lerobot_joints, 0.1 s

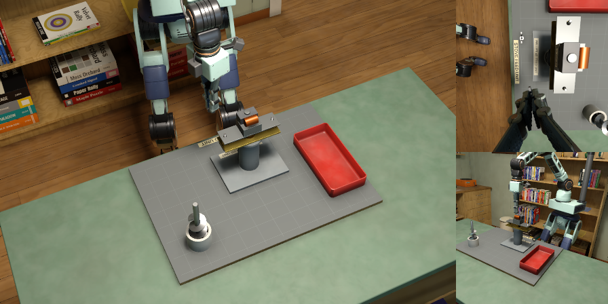R joints 18 39 28 80 -19 65 74, 602 8 223, 1 1 -100, 87 49 1, 3. Torso joints 384. Base. Camera 1741 -119 1388, -64 9 -77, 18 98 -3
{"j1.pos": 17.7, "j2.pos": 39.2, "j3.pos": 28.5, "j4.pos": 80.1, "j5.pos": -18.8, "j6.pos": 64.9, "j7.pos": 74.0, "grip.pos": 2, "t1.pos": 383.8, "forward.pos": 0.0, "left.pos": 0.0, "turn_left.pos": 0.0}

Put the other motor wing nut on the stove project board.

{"j1.pos": 18.3, "j2.pos": 37.6, "j3.pos": 26.4, "j4.pos": 87.7, "j5.pos": -17.8, "j6.pos": 59.0, "j7.pos": 86.4, "grip.pos": 0, "t1.pos": 383.5, "forward.pos": -0.1, "left.pos": 0.1, "turn_left.pos": 0.0}
